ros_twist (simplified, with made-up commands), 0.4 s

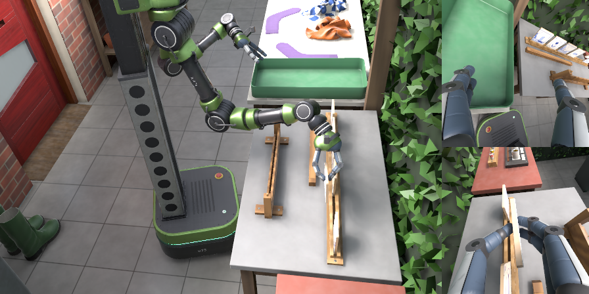R 514 -632 173, -22 -75 -63, -96 28 -1, 2, tips 0 -10 144, 12 10 146, -12 9 146. L 429 142 192, 60 -51 -62, -33 -86 38, 126, tips 0 75 145, 12 -74 147, -12 -74 147. Base. Camera 168 -1556 1220, 1 74 -67, 99 -11 -11

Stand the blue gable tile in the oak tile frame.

right_twist: {linear: {x: -0.074, y: 0.216, z: 0.055}, angular: {x: 0.01, y: 0.04, z: -0.03}}
right_gripper: {position: 0.000}
right_thumb: {thumb_x: 0.000, thumb_y: 0.000, thumb_z: 0.000}
right_index: {index_x: 0.000, index_y: 0.000, index_z: 0.000}
right_middle: {middle_x: 0.000, middle_y: 0.000, middle_z: 0.000}
left_twist: {linear: {x: -0.001, y: 0.000, z: 0.000}, angular: {x: 0.00, y: 0.00, z: 0.00}}
left_gripper: {position: 0.126}
left_thumb: {thumb_x: 0.000, thumb_y: 0.000, thumb_z: 0.000}
left_index: {index_x: 0.000, index_y: 0.000, index_z: 0.000}
left_middle: {middle_x: 0.000, middle_y: 0.000, middle_z: 0.000}
cmd_vel: {linear: {x: 0.000, y: 0.000}, angular: {z: 0.000}}
